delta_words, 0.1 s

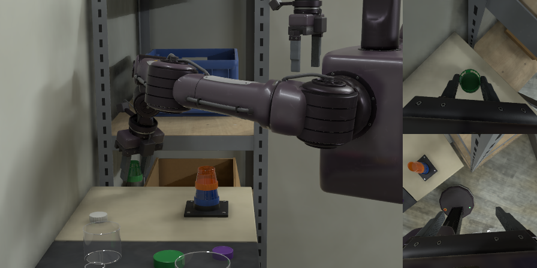R 251 181 1593, 0 100 0, 53 0 85, 110. L -174 449 1591, -21 94 27, 80 0 61, 45. Base. Camera 504, 0 21 98, 100 1 0

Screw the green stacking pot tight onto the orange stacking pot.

R near 1 tipaway 0 L right 36 up 25 near 28 tipaway 0 close 9 B500500500
